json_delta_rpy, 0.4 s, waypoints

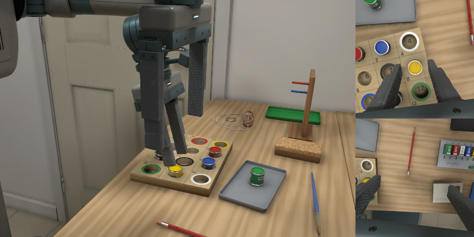R 708 -102 215, 0 0 -100, 0 -100 0, 128. L 629 57 70, 26 0 -97, 0 -100 0, 50. Camera 905 -518 403, -40 84 -37, 90 43 1

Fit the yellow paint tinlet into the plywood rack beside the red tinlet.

{"right": {"position": {"x": -0.4, "y": -0.1, "z": 0.2}, "rotation": {"roll": 0.0, "pitch": -0.1, "yaw": 0.0}}, "left": {"position": {"x": -0.4, "y": 0.4, "z": -31.5}}}
